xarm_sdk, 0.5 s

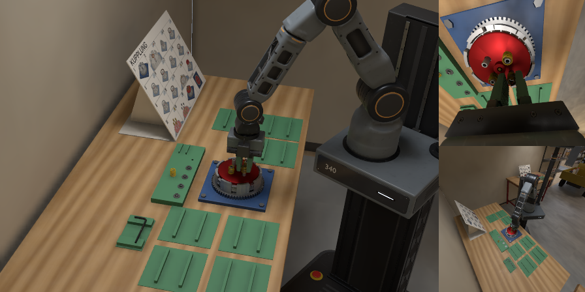R 329 -234 94, -1 1 -100, -50 87 1, 17. Base. Camera 1421 600 1088, -63 -54 -56, -67 74 4
arm.set_servo_cartesian([329.3, -233.8, 93.7, 179.4, 0.0, -150.2])
arm.set_gripper_position(149)
base.move(0.0, 0.0, 0.0)

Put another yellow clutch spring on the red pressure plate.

arm.set_servo_cartesian([329.4, -233.8, 84.0, 179.4, 0.0, -150.2])
arm.set_gripper_position(124)
base.move(-0.1, 0.0, 0.0)
